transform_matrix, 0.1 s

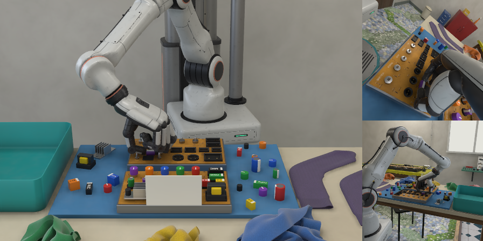R 499 -256 36, 0 0 -100, 22 98 0, 8, tips 24 45 155, 25 88 157, 9 62 105, -14 57 94, -30 56 85. Base. Camera 1850 -422 684, -91 17 -37, 19 98 -1
matrix: -0.976 0.219 -0.002 0.499 0.219 0.976 0.003 -0.256 0.003 0.003 -1.000 0.036; gripper: 0.008; thumb: 0.024 0.045 0.155; index: 0.025 0.088 0.157; middle: 0.009 0.062 0.105; ring: -0.014 0.057 0.094; little: -0.030 0.056 0.085
base: 0.000 0.000 0.000

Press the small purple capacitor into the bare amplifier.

gripper: 0.010; thumb: 0.024 0.044 0.155; index: 0.025 0.085 0.156; middle: 0.009 0.062 0.103; ring: -0.014 0.057 0.091; little: -0.030 0.056 0.083
